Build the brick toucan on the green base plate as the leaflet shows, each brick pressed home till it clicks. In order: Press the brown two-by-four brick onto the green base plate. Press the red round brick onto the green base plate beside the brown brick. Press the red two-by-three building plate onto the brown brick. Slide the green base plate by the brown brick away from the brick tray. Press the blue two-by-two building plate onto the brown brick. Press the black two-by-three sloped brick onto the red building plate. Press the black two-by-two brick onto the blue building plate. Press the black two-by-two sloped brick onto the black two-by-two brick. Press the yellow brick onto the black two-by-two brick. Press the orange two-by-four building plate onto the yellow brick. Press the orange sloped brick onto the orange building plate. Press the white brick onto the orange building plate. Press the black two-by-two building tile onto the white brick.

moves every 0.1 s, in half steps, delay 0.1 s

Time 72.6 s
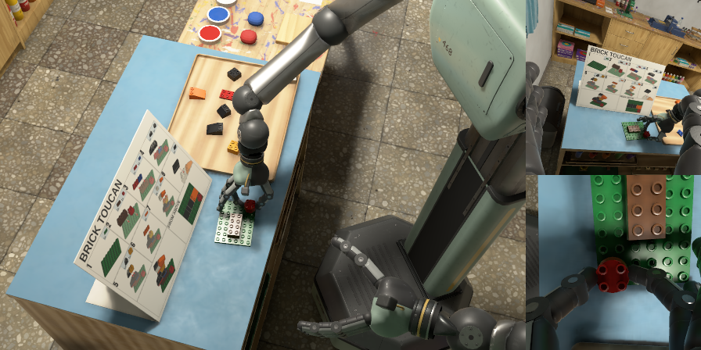C558 R502840440497595469400500509024t500477644i523578645m500519645r477578645e550753518 L535725337412525540534473590126t500576645i523426647m500426647r477426647e655747332

R501508503
R501498503
R501498503
hold
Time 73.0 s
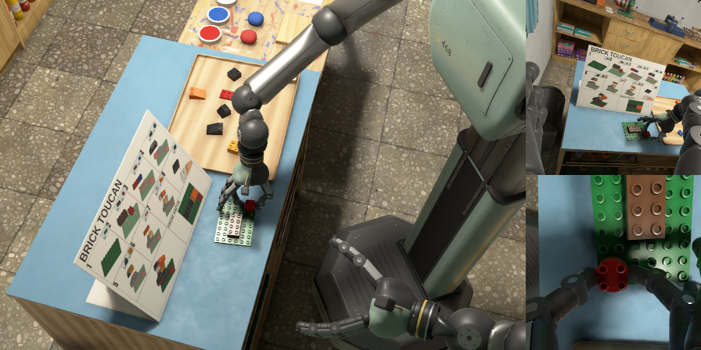C558 R501840440497595469400500509024t500477644i523578645m500519646r477578645e550753518 L534726337412525540534473590126t500576645i523426647m500426647r477426647e655747332

hold
Rt500523491m500467484
R503498503t500508498m500488496
R502496501t500499500m500499500
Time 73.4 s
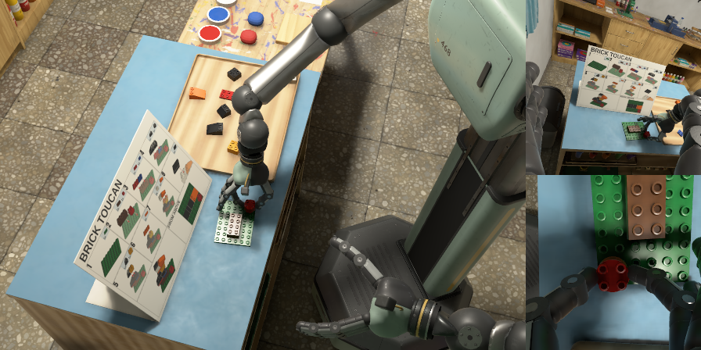C558 R502840440497595469400500509025t500477644i523578645m500520646r477578645e551753519 L534725337412525540534473590126t500576645i523426647m500426647r477426647e655747332

Rm500500499
Rt500499500m500500499
hold
Rt500498500m500502500
Rt500493500i500508496m500508501r500508496
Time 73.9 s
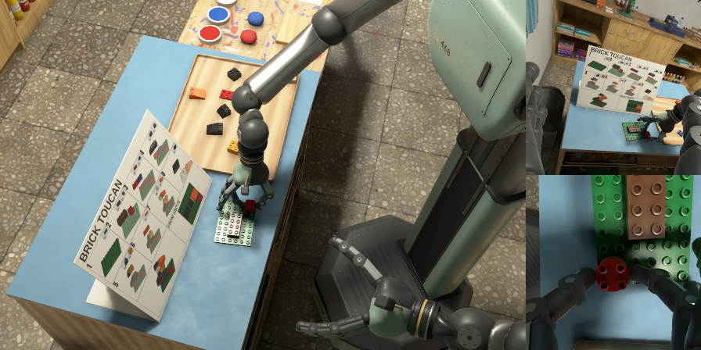C558 R502840440497595469400500509030t500474644i523578645m500522646r477578645e551753519 L534725337412525540534473590126t500576645i523426647m500426647r477426647e655747332

Rt500490500i500514492m500511501r500514492
Rt500493500i500514492m500508500r500514492
R501500503t500497500i500513491m500503500r500513491
Ri500512492r500512492
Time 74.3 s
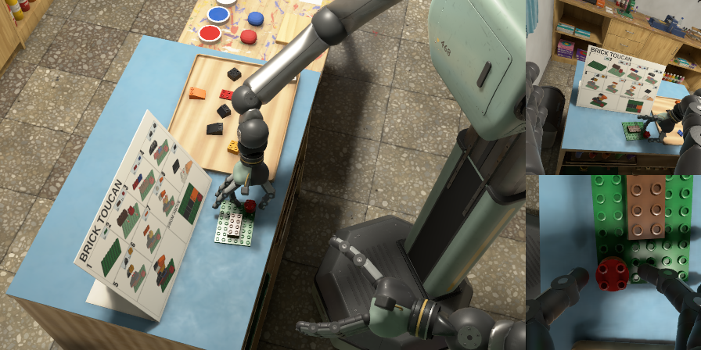C558 R502840440497595469400500509046t500467644i523590638m500531646r477590638e550753519 L534725337412525540534473590126t500576645i523426647m500426647r477426647e655747332

Rt500501500i500510493r500510493
Ri500507495r500507495
hold
R502496501i500501499r500501499
R502494501
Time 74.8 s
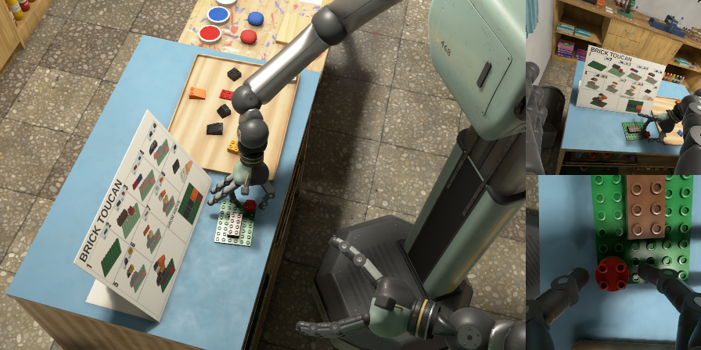C558 R502840440497595469400500509046t500467644i523602630m500531646r477602630e551753519 L534725337412525540534473590126t500576645i523426647m500426647r477426647e655747332

R501492503
R501486503e492494505
R501474503
R499462502
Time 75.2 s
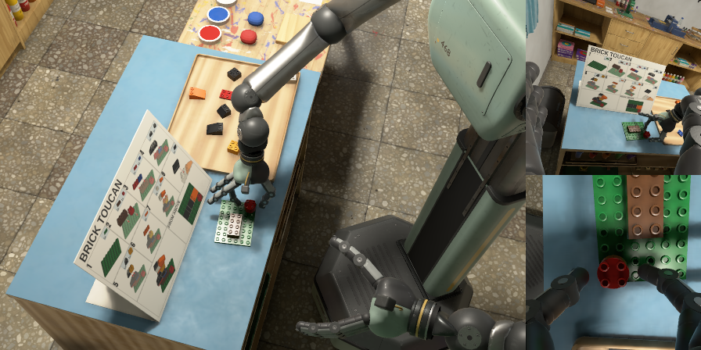C558 R502838440497595469400500509046t500467644i523602629m500531646r477602629e550753519 L534725337412525540534473590126t500576645i523426647m500426647r477426647e655747332

R499458502
R502460501
R502474501
hold
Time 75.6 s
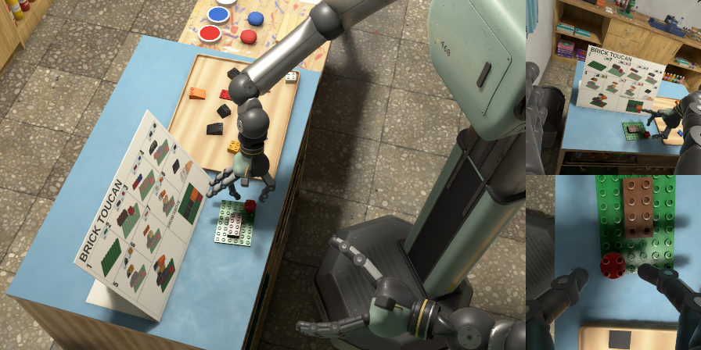C558 R502830440497595469400500509046t500467644i523602629m500531646r477602629e549751521 L534725337412525540534473590126t500576645i523426647m500426647r477426647e655747332

hold
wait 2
Rt500494503m500506502
R501498503t500480505m500520504
Rt500466503m500533502
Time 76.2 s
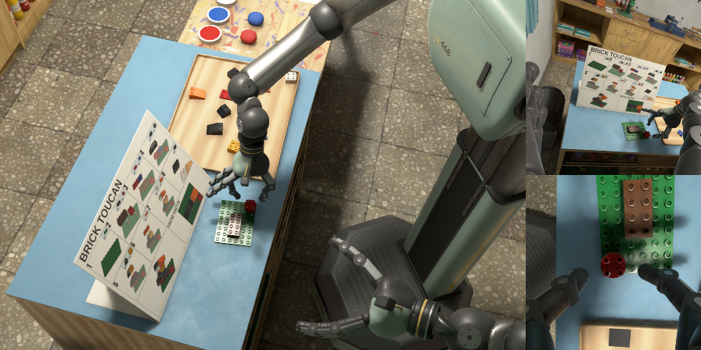C558 R502829440497595469400500509047t500467645i523602629m500532647r477602629e548751521 L534725337412525540534473590126t500576645i523426647m500426647r477426647e655747332

Rt500466499m500536498
Rt500473496
Rt500483496m500513497
hold
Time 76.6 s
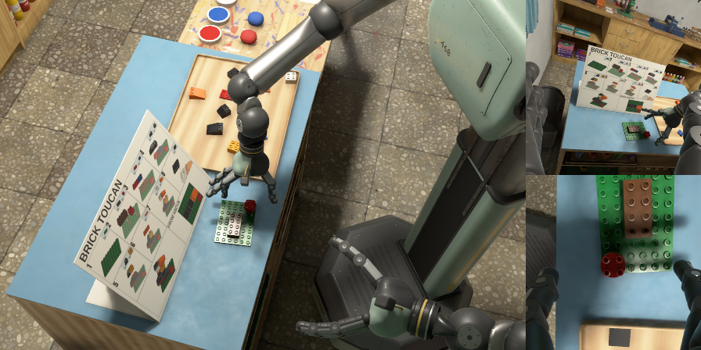C558 R502829440497595469400500509118t500433648i523602629m500569648r477602629e548751521 L534725337412525540534473590126t500576645i523426647m500426647r477426647e655747332

hold
R505500515497494501500t500501499m500499499
R508500529493488502500t500505500m500495500
R511500549491482501500t500509500m500492500
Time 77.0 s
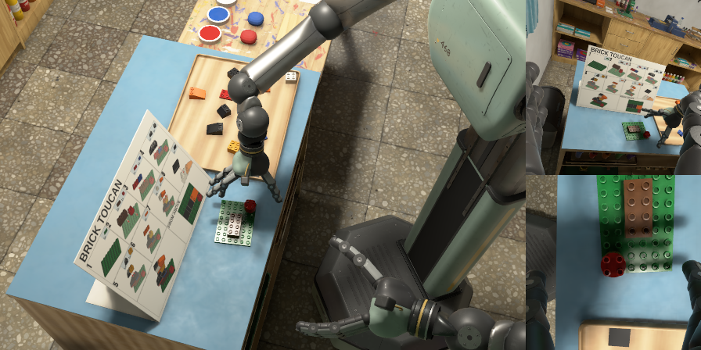C558 R502829441498595469400500507126t500425645i523602629m500573647r477602629e549751522 L534725337412525540534473590126t500576645i523426647m500426647r477426647e655747332

R514500563491476501500t500510499m500490500
R515500577489470500500t500510499m500490499
R514500587489466500500t500508499m500490499
R507502593492464499500t500507500m500490500
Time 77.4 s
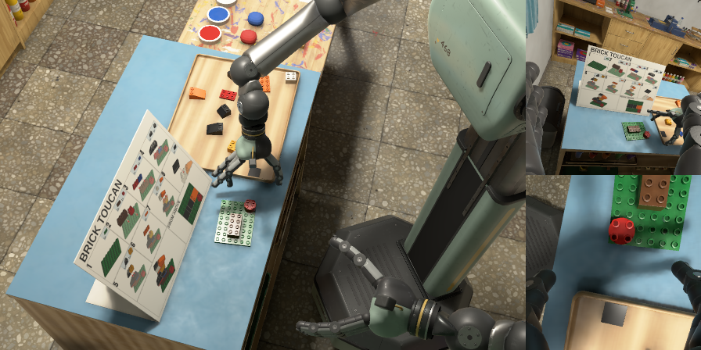C558 R505829453503593462401499490108t500436645i523602629m500562647r477602629e552748534 L534725337412525540534473590126t500576645i523426647m500426647r477426647e655747332

R499502592494464498500t500506500m500489500
R488500592496464499500t500507500m500488501
R479500588498464499500t500507500m500488496
R472500590501464503500t500508500m500488491
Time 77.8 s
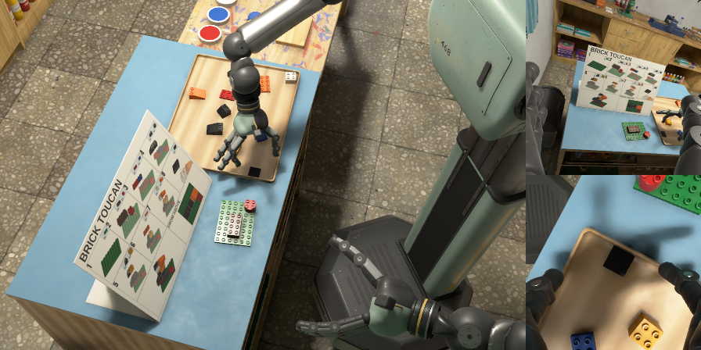C558 R504830473514591460407498463088t500443645i523602629m500549647r477602629e550741542 L534725337412525540534473590126t500576645i523426647m500426647r477426647e655747332

R469498587505462504500t500508500m500489487e456460498
R469498585507464505500t500509498m500490488e453456495
R469498587508464507500t500509495m500497494
R473500582509464510500t500509491m500497496
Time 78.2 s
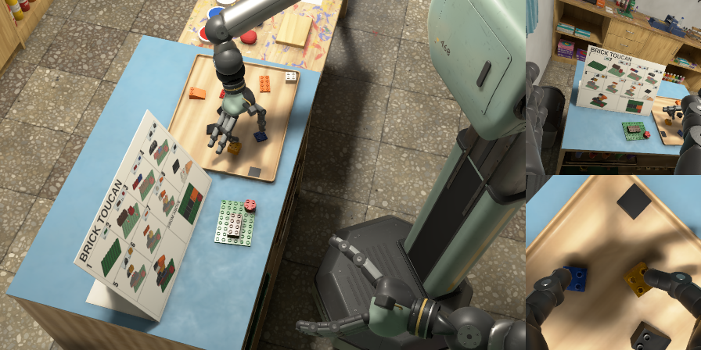C558 R498830492522592467421497439064t500451645i523602629m500533634r477602629e542732543 L534725337412525540534473590126t500576645i523426647m500426647r477426647e655747332

R473500580511466511500t500509489m500497498
R474498578512468513500t500510487
R474498578511466515500t500509492m500499500
R476500572511468517500t500506500i500498501m500492497r500498501
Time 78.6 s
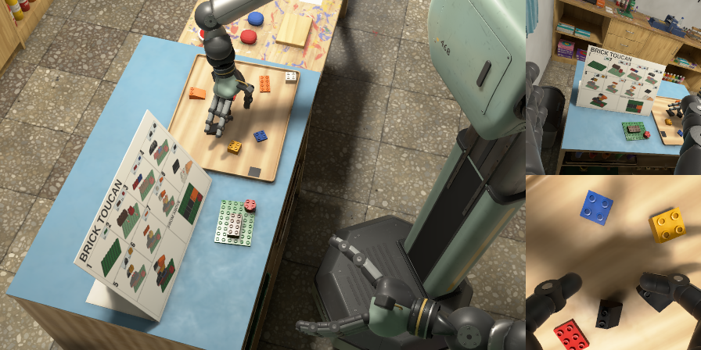C558 R492830508522595478437497423050t500462636i523602629m500530631r477602629e537727543 L534725337412525540534473590126t500576645i523426647m500426647r477426647e655747332

R474500572512470520500t500495504i500500499m500499500r500500499
R478498569509472521500t500498499i500501499r500501499
R480500567508472523500t500501497
R484502558507474520500t500501498i500501500m500498499r500501500
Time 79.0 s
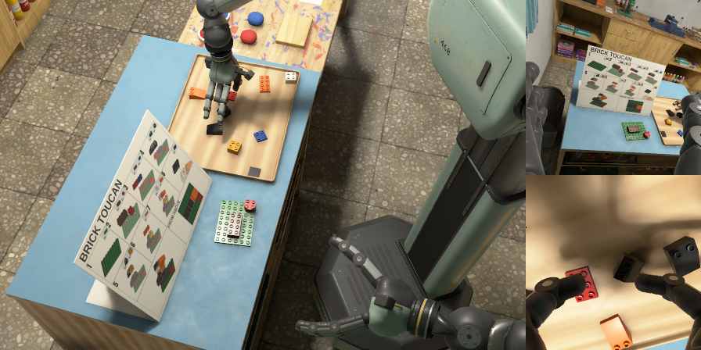C558 R485831526511599491459496409043t500466632i523602629m500527630r477602629e539723549 L534725337412525540534473590126t500576645i523426647m500426647r477426647e655747332

R487504544506480517500t500507498i500496503m500488495r500496503
R490508532504488512500t500499499i500499501m500501500r500499500
R496512522t500498500m500503501
R498508510t500500499i500502498m500507503
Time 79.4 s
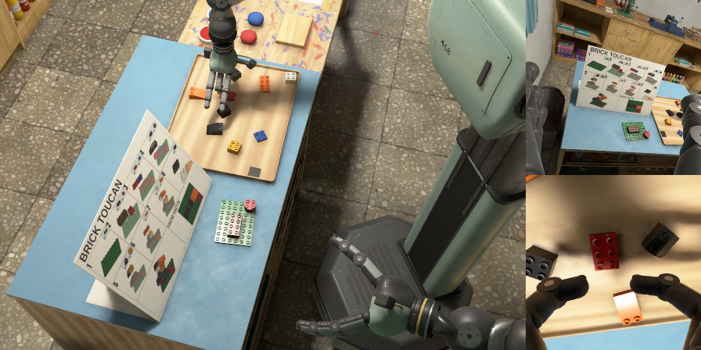C558 R481832536500600496474496403033t500470629i523600631m500521628r477600631e543721554 L534725337412525540534473590126t500576645i523426647m500426647r477426647e655747332

R499502502499500502500t500501500r500501500
Rr500499501
Rm500501500r500500501
Rt500501500
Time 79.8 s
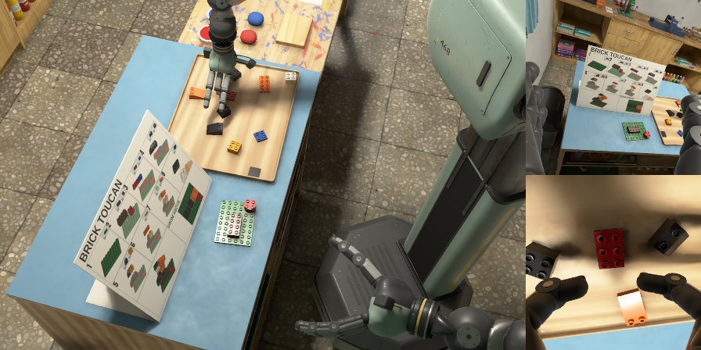C558 R481833538499600495475495403041t500469629i523602629m500528631r477602629e543721554 L534725337412525540534473590126t500576645i523426647m500426647r477426647e655747332

Rr500501499
hold
hold
Rr500503497
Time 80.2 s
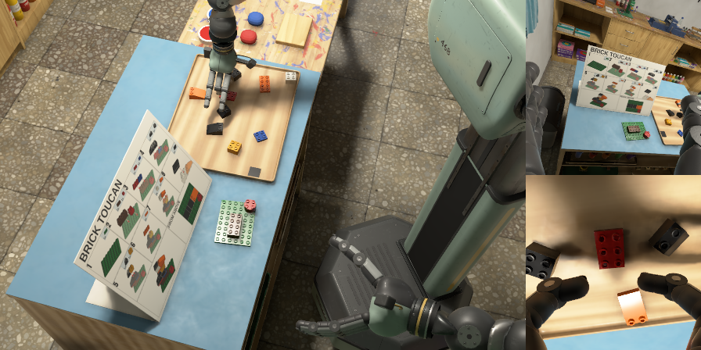C558 R481833538499600495475495403041t500470629i523602629m500528631r477601631e543721554 L534725337412525540534473590126t500576645i523426647m500426647r477426647e655747332

R503498497r500504496
Rr500504496
hold
hold
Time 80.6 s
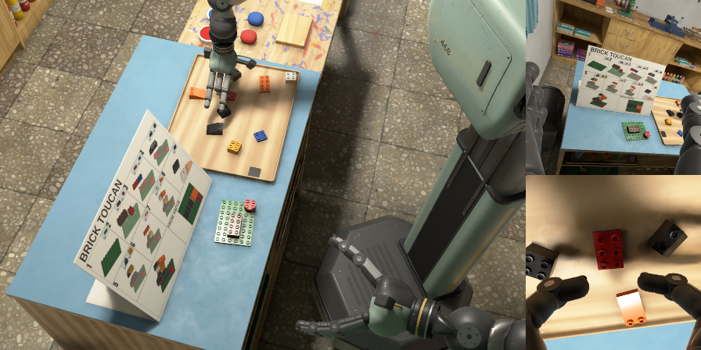C558 R481833537499600495475495403041t500470629i523602629m500528631r477599632e543721554 L534725337412525540534473590126t500576645i523426647m500426647r477426647e655747332

R500508500
R500522500
R500534500
R500538500502498501500
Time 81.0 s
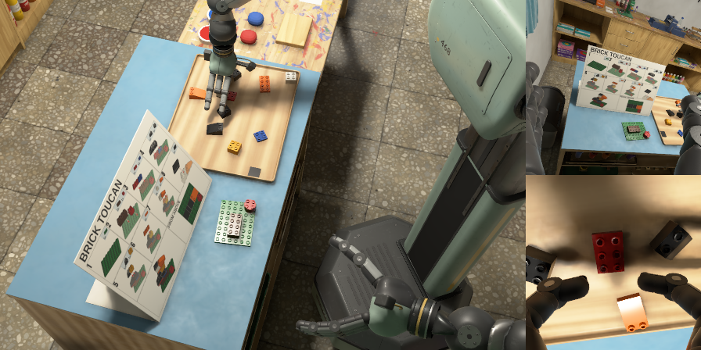C558 R481836537499600495475495403041t500470629i523602629m500528631r477599632e542723552 L534725337412525540534473590126t500576645i523426647m500426647r477426647e655747332

R500534500r500504496
R502528501
R502520501
R503512499
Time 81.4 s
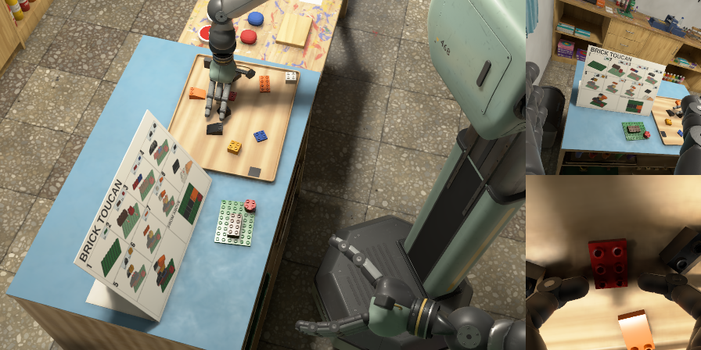C558 R480844537499600496475496403041t500470629i523602629m500528631r477599633e540727547 L534725337412525540534473590126t500576645i523426647m500426647r477426647e655747332

R503504499r500504496
hold
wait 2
Rt500504500m500497500
Rt500506500m500495500
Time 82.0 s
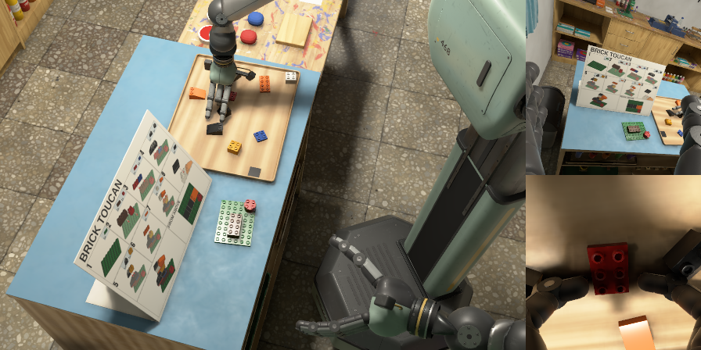C558 R480845537499600496475496403041t500470629i523602629m500528631r477598633e540728546 L534725337412525540534473590126t500576645i523426647m500426647r477426647e655747332

hold
Rm500495500
Rt500503500m500495500
Rm500495500
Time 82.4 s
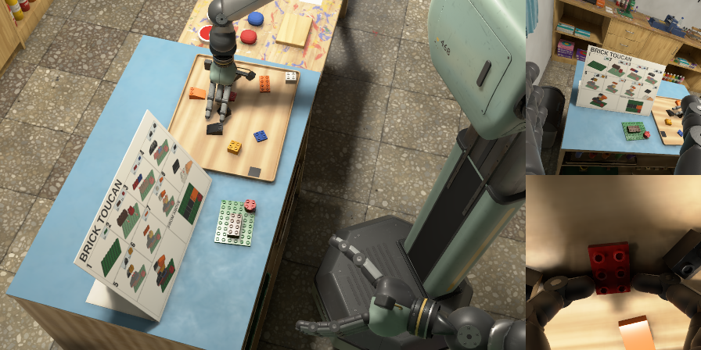C558 R480845537499600496475496403030t500475629i523602629m500523630r477598633e540728546 L534725337412525540534473590126t500576645i523426647m500426647r477426647e655747332

Rt500503500m500495500
Rt500499499m500499499
Rt500501498i500498502m500496498r500503498
Ri500495504m500495497r500499501
Rt500503499i500494505r500496503
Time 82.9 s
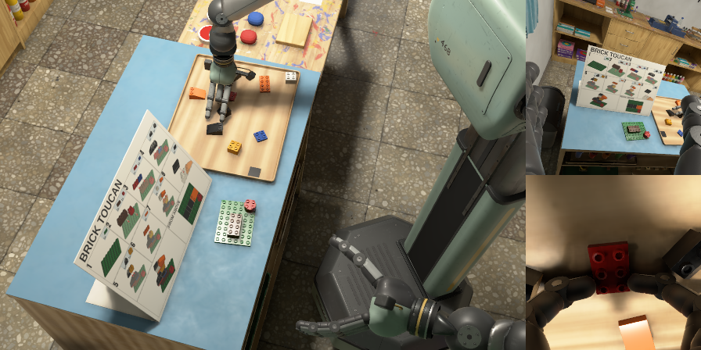C558 R480845537499600496475496403026t500476629i523602630m500519630r477599632e540728546 L534725337412525540534473590126t500576645i523426647m500426647r477426647e655747332

R502496501i500494505m500495499r500494505
R502494501i500494505r500495504
R503494499t500503499i500493505r500495503
R503492499t500504499i500493504m500495498r500497502
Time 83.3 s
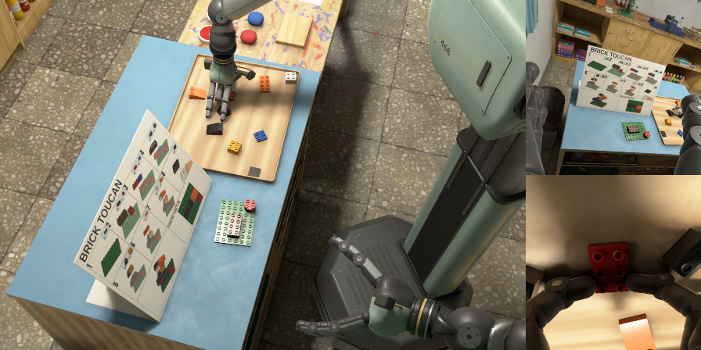C558 R480845537499600496475496403025t500476629i523594636m500519630r477594637e540728546 L534725337412525540534473590126t500576645i523426647m500426647r477426647e655747332

R502488501i500493504r500498501
R502480501i500493504r500496503
R502474501
R502468501
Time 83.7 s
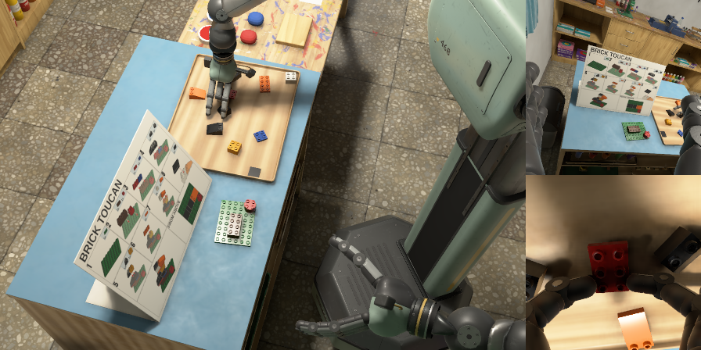C558 R480842537499600496475496403025t500476629i523586641m500519630r477590639e541726548 L534725337412525540534473590126t500576645i523426647m500426647r477426647e655747332

R503460499i500497502r500501499
R502464501
R502480501
R501494498r500499500
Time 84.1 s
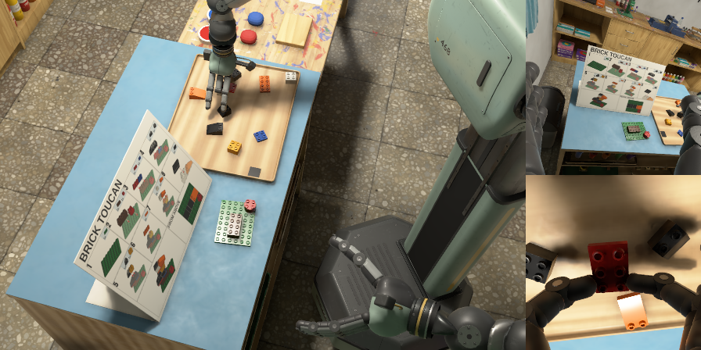C558 R480835538499600496475496403025t500476629i523583643m500519630r477589640e542722552 L534725337412525540534473590126t500576645i523426647m500426647r477426647e655747332

Rr500497502
hold
R503496499499504497500m500495498r500496502
R503490499498512495500t500503499i500501499r500499500
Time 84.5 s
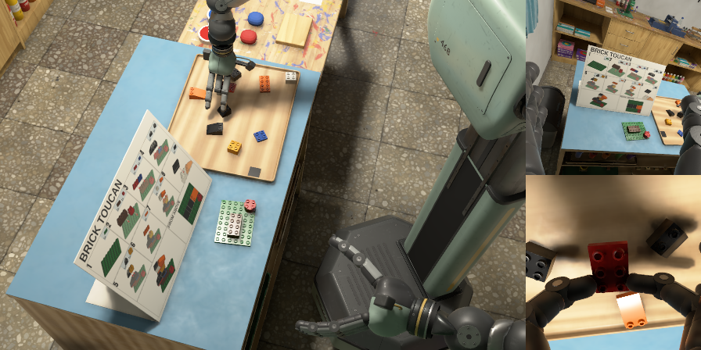C558 R480835537499600496475496403025t500476629i523582643m500519630r477587641e542722552 L534725337412525540534473590126t500576645i523426647m500426647r477426647e655747332

R503486493497520492500i500502499r500501499
R505486487496526488500i500503498m500496499r500501499
R505488481494530487500i500504498r500501499
R505492476494534487500r500501499
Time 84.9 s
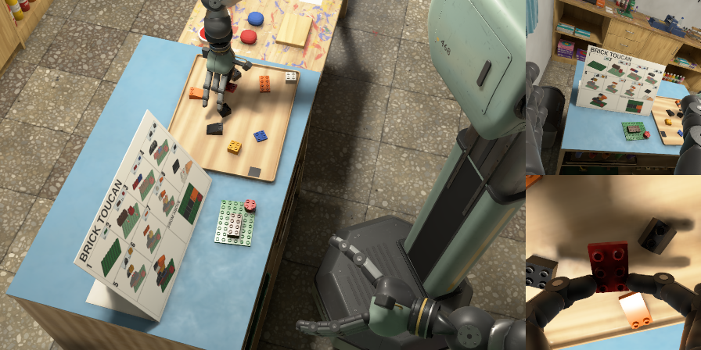C558 R481833536504600494462496407025t500476629i523584642m500519630r477586641e540723550 L534725337412525540534473590126t500576645i523426647m500426647r477426647e655747332

R507494475492536486500i500503498r500502499
R506494472491536486500t500503499i500502499r500502499
R508496473491536486500i500502499r500502499
R509498471490536487500
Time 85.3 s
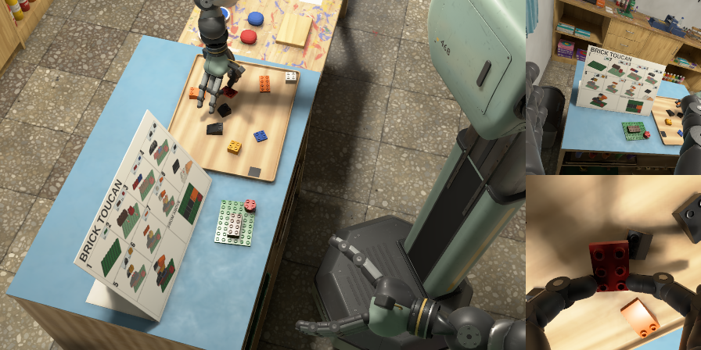C558 R482832529513598485437496423024t500477629i523588640m500518631r477588640e537724545 L534725337412525540534473590126t500576645i523426647m500426647r477426647e655747332

R509498471489536489500
R511498472488534491500
R512498470488534491500
R512500470488536491500
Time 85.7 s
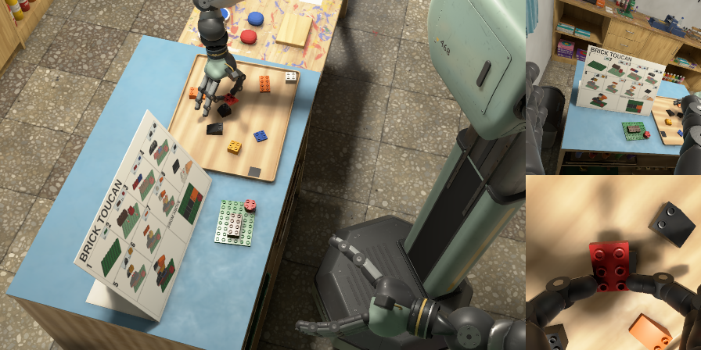C558 R483831524515596474420496440024t500477629i523589639m500519631r477589639e536726542 L534725337412525540534473590126t500576645i523426647m500426647r477426647e655747332

R510500468486536492500
R511498466485536494500
R511498466487536495500
R513498466486536497500
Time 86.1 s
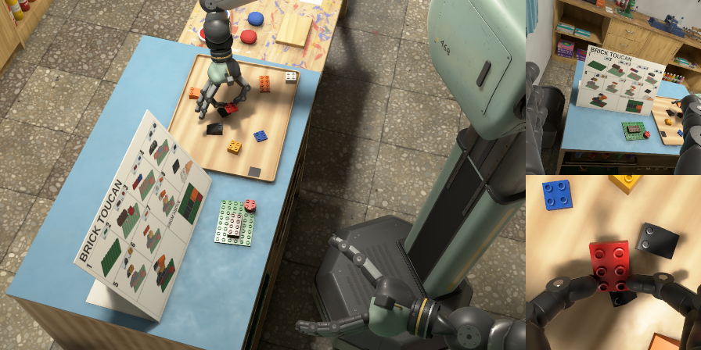C558 R485832515511591460406497467024t500477629i523589639m500519631r477589639e540730544 L534725337412525540534473590126t500576645i523426647m500426647r477426647e655747332

R512498464486536497500
R513500460485536499500
R515500456485536499500
R515500456487536499500
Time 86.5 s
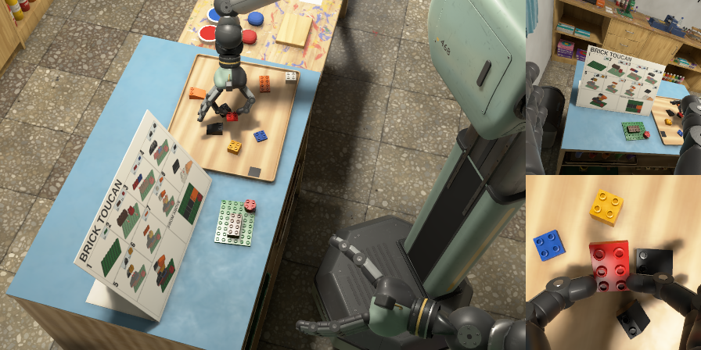C558 R487832507501586450400498494024t500477629i523589639m500519631r477589639e550734549 L534725337412525540534473590126t500576645i523426647m500426647r477426647e655747332

R515500450487536501500
R516500446488536504500
R518498443490538503500
R521498435490538503500
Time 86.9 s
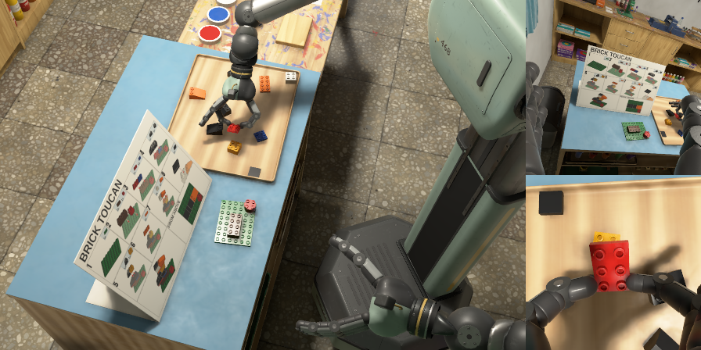C558 R490832496486582444402498522024t500477629i523589639m500518631r477589639e563740553 L534725337412525540534473590126t500576645i523426647m500426647r477426647e655747332

R520498426492538503500
R524500411495538502500i500501499m500496498r500501499
R526500399500534500500
R527498392506526496500
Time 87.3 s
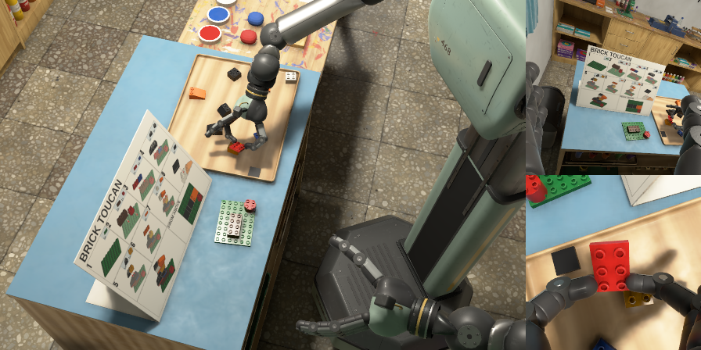C558 R494832478470579447413499548023t500477629i523589639m500518631r477589639e578748550 L534725337412525540534473590126t500576645i523426647m500426647r477426647e655747332

R522496388511514494500
R517496384517504489500
R506498391521494485500
R494498403525484484500
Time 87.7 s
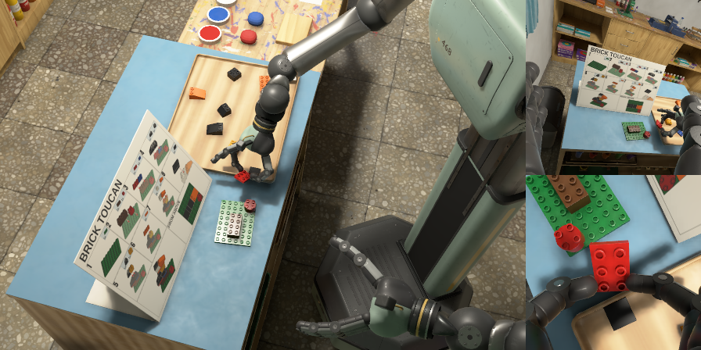C558 R498831454471586458417499556023t500477629i523590639m500518631r477590638e579758536 L534725337412525540534473590126t500576645i523426647m500426647r477426647e655747332

R484496413527478485500
R481496426527476485500
R482496435527474487500
R486496443526472489500
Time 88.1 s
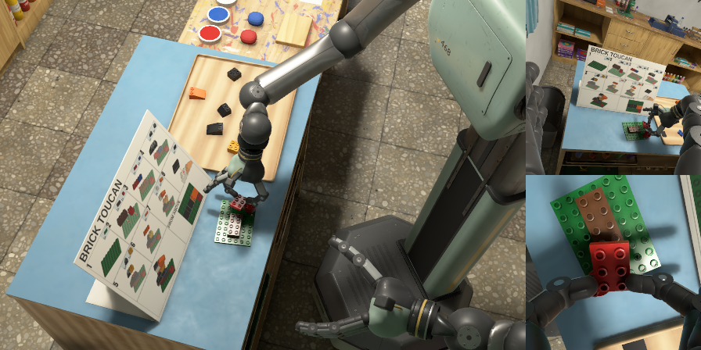C558 R495832436487595472409499542023t500477629i523590638m500518630r477590638e562760514 L534725337412525540534473590126t500576645i523426647m500426647r477426647e655747332

R486498447528472489500
R486498452527472491500
R488502459524474494500
R491504467521478495500
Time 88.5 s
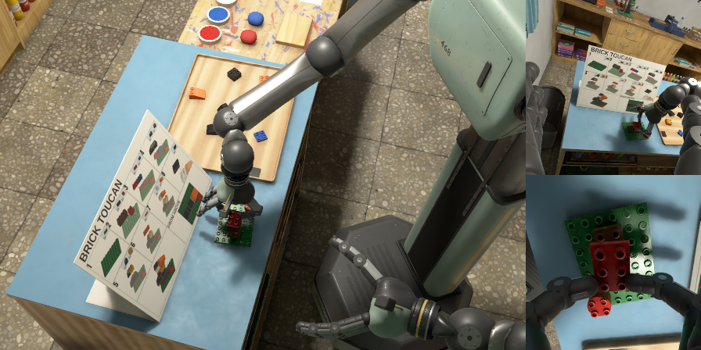C558 R492832425497599490402499522022t500477629i523590638m500518630r477590638e546753493 L534725337412525540534473590126t500576645i523426647m500426647r477426647e655747332

R496508477514484497500
R497514486507492498500
R500514496504496500500
R500506500
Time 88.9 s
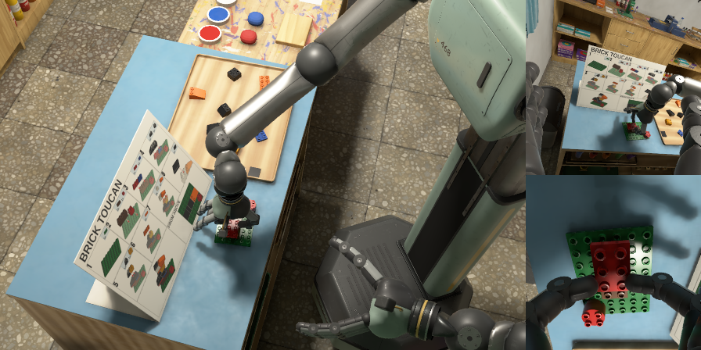C558 R491835421500600500401500512022t500478629i523590638m500517630r477590638e540747480 L534725337412525540534473590126t500576645i523426647m500426647r477426647e655747332

hold
hold
hold
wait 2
R502498505
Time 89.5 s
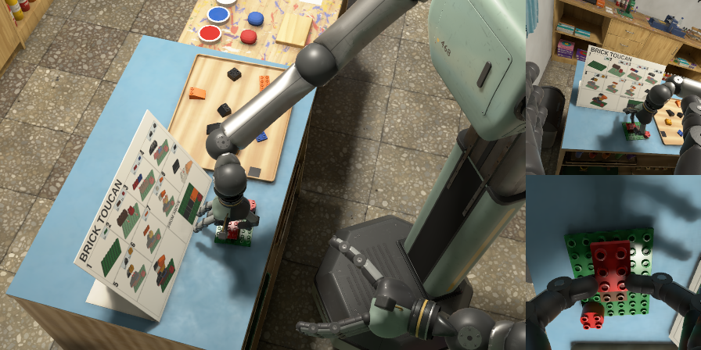C558 R491835420500600500401500511022t500478629i523590638m500517630r477590638e540746479 L534725337412525540534473590126t500576645i523426647m500426647r477426647e655747332

hold
hold
hold
R505504504498500499500t500503498i500499501m500495498r500499501
R507512505496500499500i500496502r500497502
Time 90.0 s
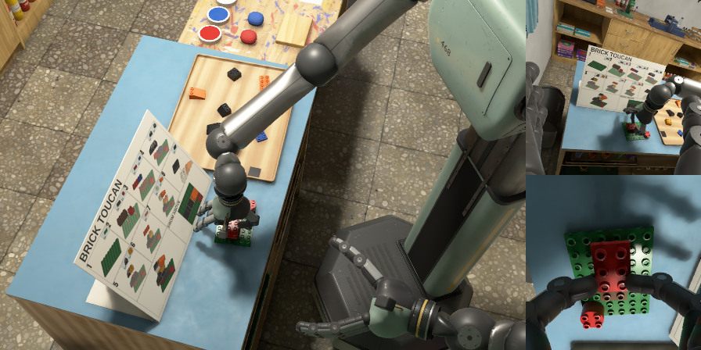C558 R491835421500600500401500511022t500478629i523590638m500517630r477590638e540746479 L534725337412525540534473590126t500576645i523426647m500426647r477426647e655747332

R504512506i500495503r500496503
R500506504t500503499i500495503m500495498r500495503
R501504503m500496499
R502504501t500502500i500501500m500498500r500499500
